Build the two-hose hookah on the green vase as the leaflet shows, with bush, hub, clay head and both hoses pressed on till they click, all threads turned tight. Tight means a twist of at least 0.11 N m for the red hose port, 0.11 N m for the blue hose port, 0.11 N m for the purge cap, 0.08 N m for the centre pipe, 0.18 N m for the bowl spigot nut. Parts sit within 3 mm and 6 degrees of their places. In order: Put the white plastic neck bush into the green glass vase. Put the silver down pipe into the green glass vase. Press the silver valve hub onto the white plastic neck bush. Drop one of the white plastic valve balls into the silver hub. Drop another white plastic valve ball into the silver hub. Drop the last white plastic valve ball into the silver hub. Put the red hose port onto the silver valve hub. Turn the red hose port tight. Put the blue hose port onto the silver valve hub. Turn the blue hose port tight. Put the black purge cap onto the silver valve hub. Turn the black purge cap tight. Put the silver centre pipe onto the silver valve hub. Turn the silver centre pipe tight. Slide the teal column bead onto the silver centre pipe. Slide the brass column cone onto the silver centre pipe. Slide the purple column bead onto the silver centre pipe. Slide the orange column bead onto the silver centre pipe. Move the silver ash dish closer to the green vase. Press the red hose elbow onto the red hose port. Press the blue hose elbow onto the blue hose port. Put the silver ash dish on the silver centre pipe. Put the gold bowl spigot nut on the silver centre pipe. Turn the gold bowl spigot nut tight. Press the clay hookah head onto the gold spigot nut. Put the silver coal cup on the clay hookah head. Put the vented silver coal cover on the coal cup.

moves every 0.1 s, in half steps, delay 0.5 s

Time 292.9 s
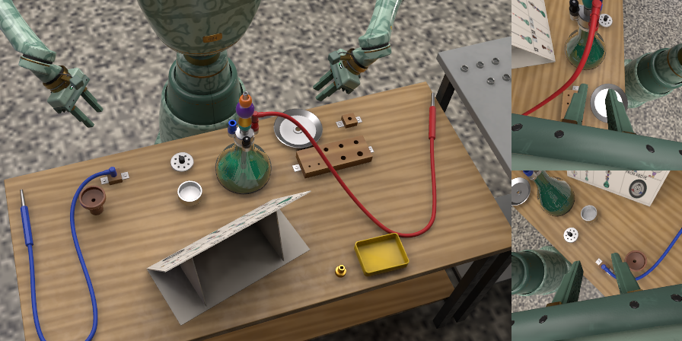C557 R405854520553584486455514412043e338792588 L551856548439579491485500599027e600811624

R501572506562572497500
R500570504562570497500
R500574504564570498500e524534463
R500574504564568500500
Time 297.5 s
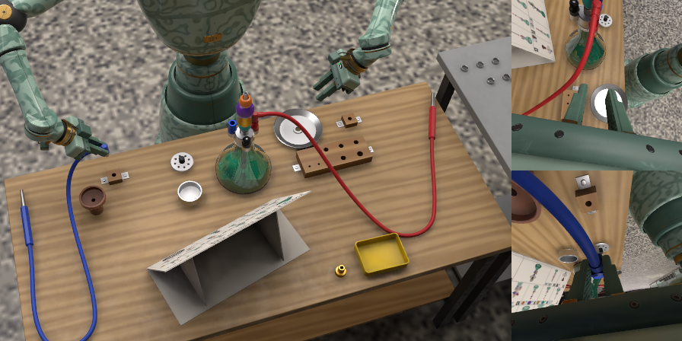C557 R406888522562576518469503595017e348810571 L551856548439579491485500599027e600811624

B500503500
B500512500
B501523500
B501534500
B501543500
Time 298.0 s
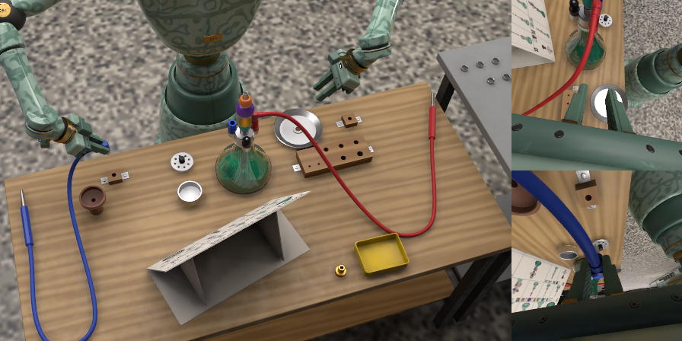C557 R406887522562576518469503595017e348810571 L551856548439579491485500599027e600811624

B501548500
B501551499
B502551499
B502547500
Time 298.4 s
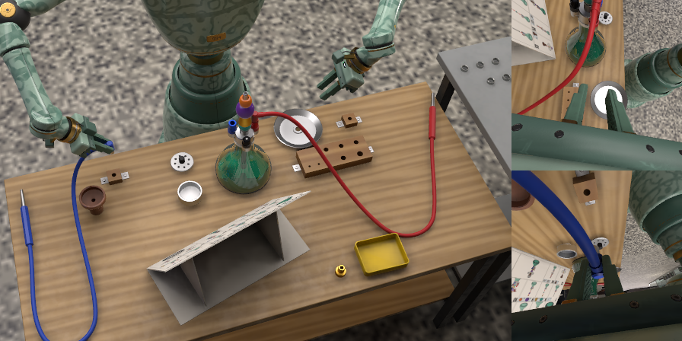C557 R413887524562576518469503595017e357810574 L557856550439579491485500599027e610811627

B501541500
B500531500
B500519500
hold
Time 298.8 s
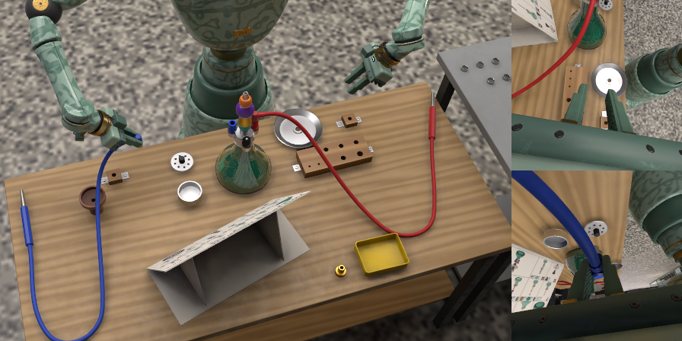C557 R434887530562576518470503595017e378810580 L579856556439579491485500599027e631811633

hold
hold
hold
hold
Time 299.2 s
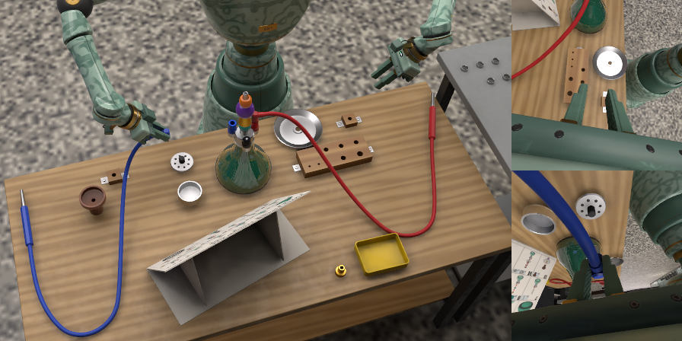C557 R449887535562576518470503595017e390810584 L594856561439579491485500599027e643811637

hold
hold
hold
hold
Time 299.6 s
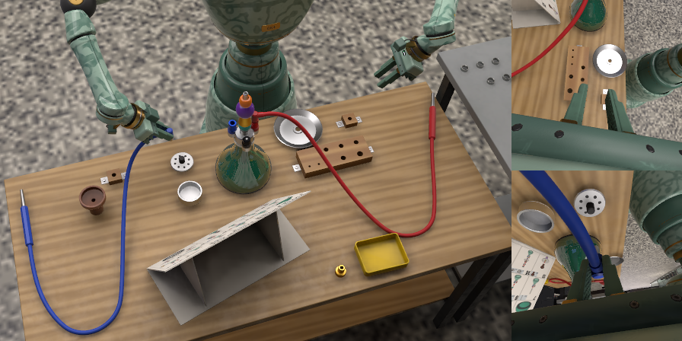C557 R450887535562576518470503595017e392810584 L595856561439579491485500599027e644811637

R508492499
R518482498500502500500
R534466496500504502500
R550454494500506502500
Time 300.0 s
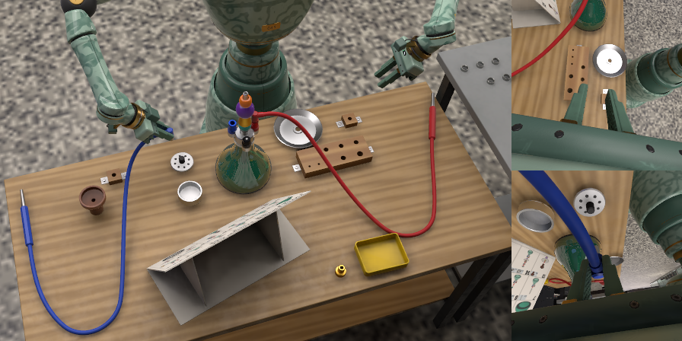C557 R450887535562576518470503595017e392810584 L595856561439579491485500599027e644811637

R566440492500508502500
R577430491500508502500
R583430490500508502500
R584436492500508502500
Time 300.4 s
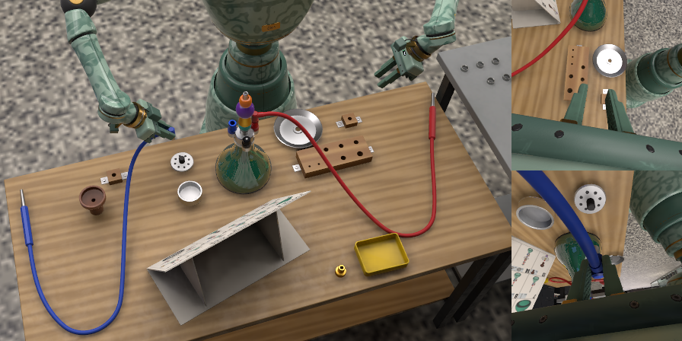C557 R453884535562576517471502596017e392809584 L595856561439579491485500599027e644811637

R578448495500508502500
R568462496500508502500
R548480498
R531494502500504500500
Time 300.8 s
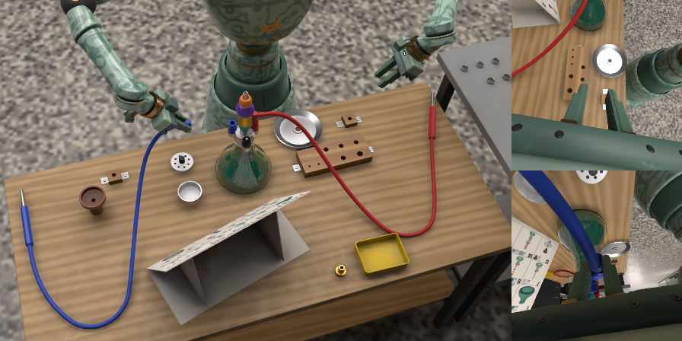C557 R468871533561578514476501597017e394807581 L595856561439579491485500599027e644811637

R514500502
hold
hold
R510500503500498500500
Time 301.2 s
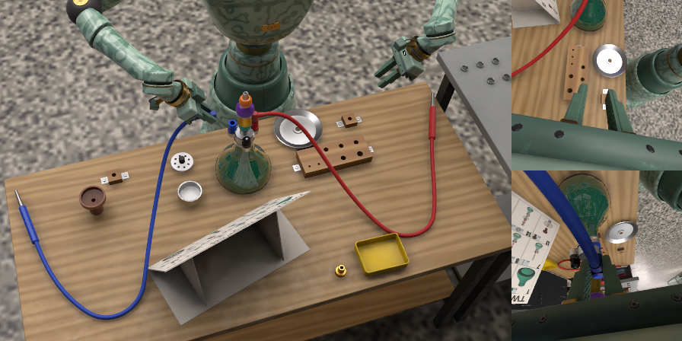C557 R484861532561579511481500598017e399808574 L595856561439579491485500599027e644811637

R523500505500496500500
R531500504500496502500
R533500506500496500500
R523502503500498500500
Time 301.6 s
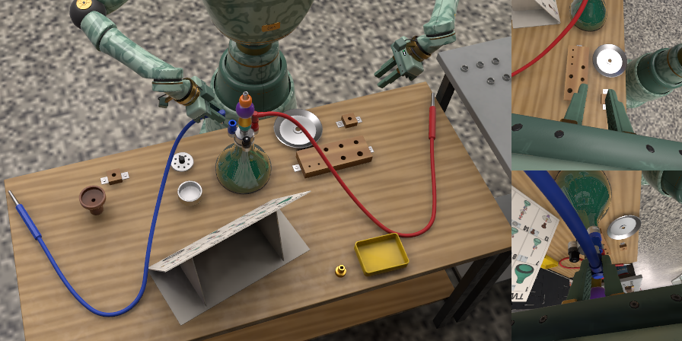C557 R487861532561579511483500598017e399808574 L595856561439579491485500599027e644811637

R508506501
R500508502
R498510502
R498508502
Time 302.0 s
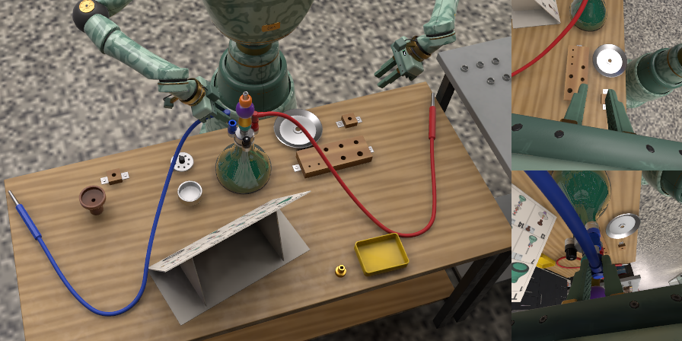C557 R493861533560579513480500598017e403810570 L595856561439579491485500599027e644811637

R500506502
R500504500
R500504500
hold
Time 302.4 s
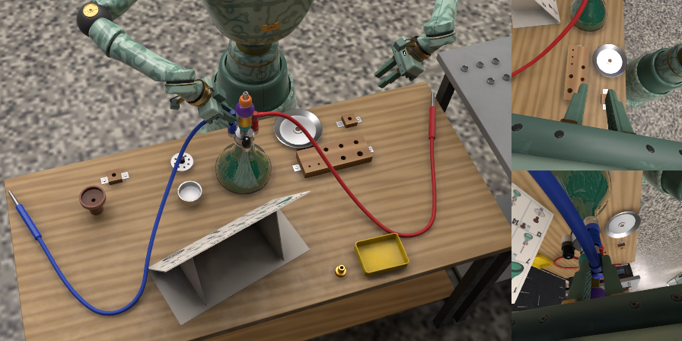C557 R494863533560579513480500598017e404811570 L595856561439579491485500599027e644811637

hold
hold
R498504502
R498510502
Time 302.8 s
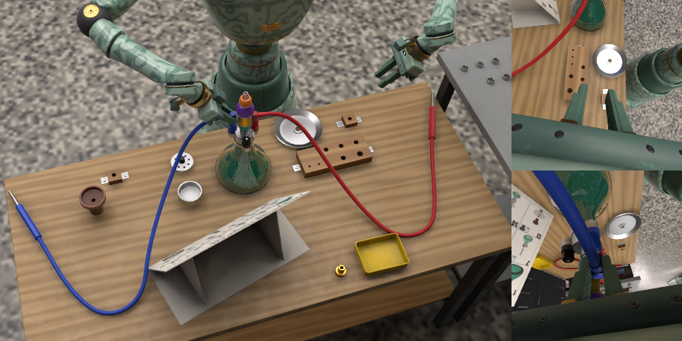C557 R494864533560579513480500598017e404811570 L595856561439579491485500599027e644811637

R500514500
R500514500
R498516502
R498522502
R500524502
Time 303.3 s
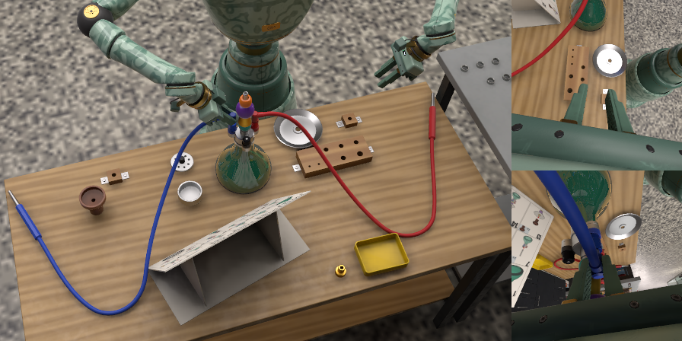C557 R494865533560579513480500598017e404812570 L595856561439579491485500599027e644811637

R500526502
hold
hold
R500518500
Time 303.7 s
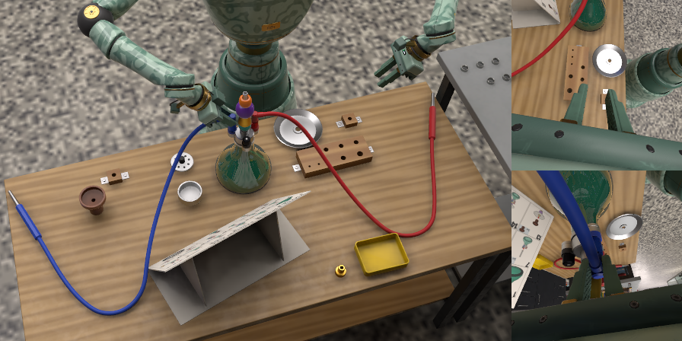C557 R494866533561578512480501598017e404812570 L595856561439579491485500599027e644811637

R500510500
R500504502
R500498502
R500496502
R500494500
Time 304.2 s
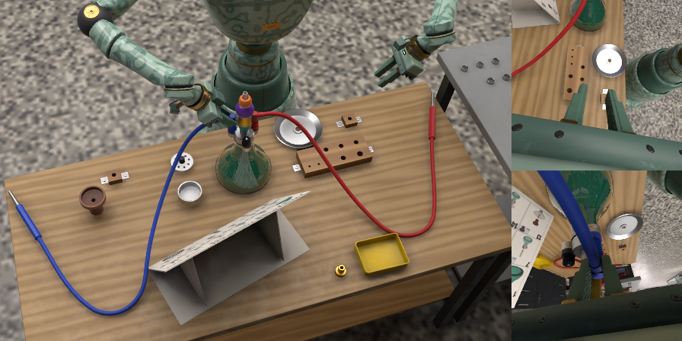C557 R494866533562578512480501598017e404812570 L595856561439579490485500599027e644812637

hold
hold
R500496500
R500498500500500500510
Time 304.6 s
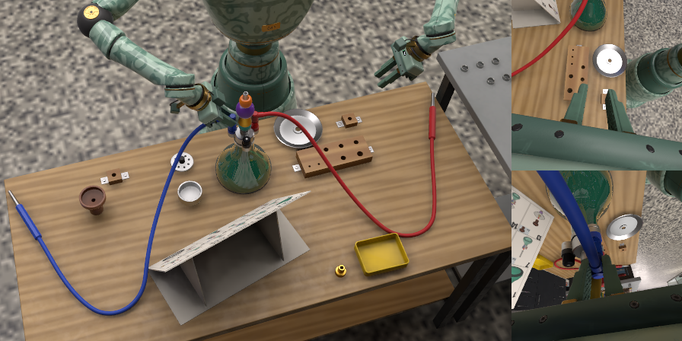C557 R494866533561578512480501598017e404812570 L595856561439579491485500599027e644812637

hold
hold
R498502502
R498500502
R492490501
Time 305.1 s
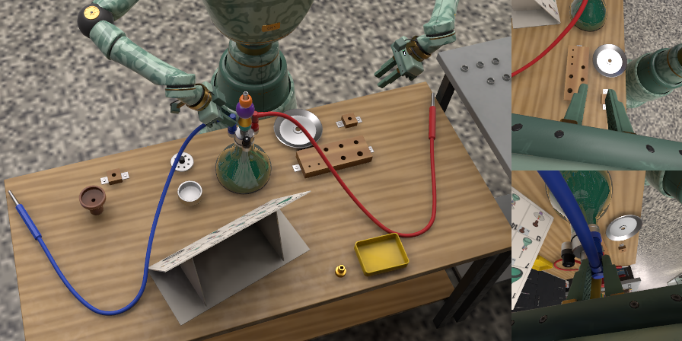C557 R494866533560579513479500598017e404812570 L595856561439579491485500599027e644811637

R484478498
R471464495
R459456491
R433466482
